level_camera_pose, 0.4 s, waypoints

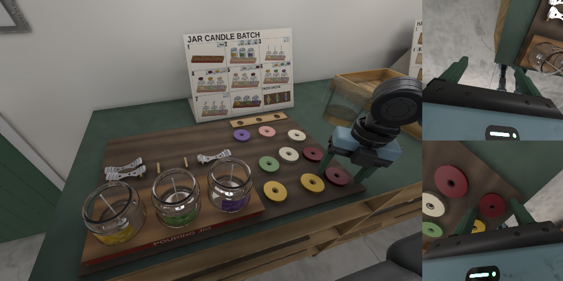R 330 368 279, 0 100 0, 91 0 -41, 72. L -366 212 96, -1 100 0, 96 1 27, 98. Base. Head -16 42. Camera 404, 0 68 74, 100 0 0
R583592320500600500591500459072 L408553274499600500596501527098 B500500500 E500500

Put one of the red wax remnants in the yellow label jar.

R583594320 E501500
